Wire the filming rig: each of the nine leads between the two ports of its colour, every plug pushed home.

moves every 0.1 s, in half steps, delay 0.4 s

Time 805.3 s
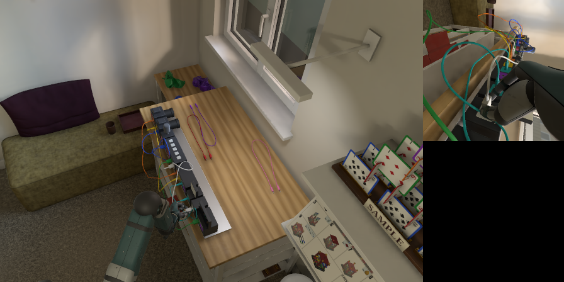C549 R485878466569563536454501589007t515531624i516560625m507545563e457757401

R506500500
R507500502
R505500503500502500500
R508500503
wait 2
R504500502t501516495i503483494
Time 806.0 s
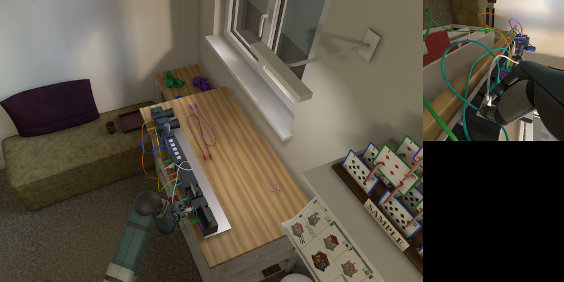C549 R486878466570563535454501589007t516531624i516560625m507545563e457757401

R503500503502500499500t501514496i503485495
R503502500506496492500t500513496i502486495
R502504499511492482500t500512497i502487496
R502504499513492478500
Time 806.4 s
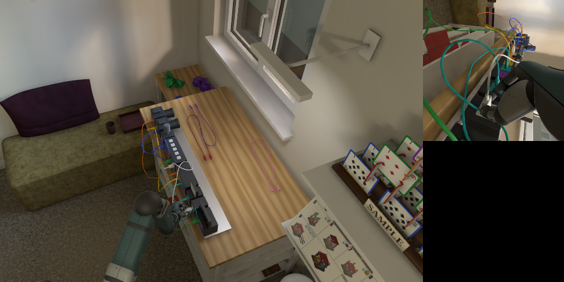C549 R486878466570563535454501589006t516531624i516560625m507545563e457757401

R503504500514492477500t500511497i502488496
R501504502514492477500
R501504502514494477500
R501502502509496486500i501489497
